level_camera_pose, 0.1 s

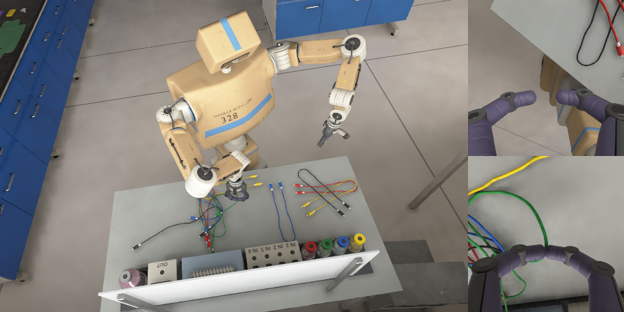R -95 1250 588, -2 99 -14, 99 0 -15, 0, tips 0 -8 132, 0 6 133. L 326 1140 825, -10 99 9, -65 0 -76, 21, tips 0 19 130, 0 -19 131. Base. Camera 1312, -7 83 56, 100 9 0
R476812397498599486599500485000t500500500i500500500 L582785456490599509435500424021t500500500i500500500 B500500500

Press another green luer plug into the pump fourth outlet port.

R481806397499599486600500497001t500511493i500484489 L582785456490599509435500424022
